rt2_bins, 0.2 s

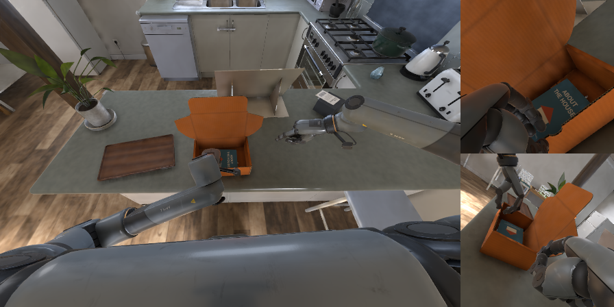R 486 -285 138, 8 24 -97, 33 91 25, 0, tips 35 78 94, 30 110 121, 6 41 64, -13 38 60. L 415 33 91, 0 -1 -100, -100 1 0, 12, tips 18 -36 121, 25 -62 123, 6 -66 124, -14 -68 121. Base. Head -4 57. Camera 120 -4 650, 54 -4 -84, -7 -100 0

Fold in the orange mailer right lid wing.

0 128 128 128 128 128 128 254 128 128 128 128 128 128 128 128 128 128 128 128 128 128 115 128 128 129 186 127 135 130 128 124 129 128 126 129 128 128 128 128 128 128 128 128
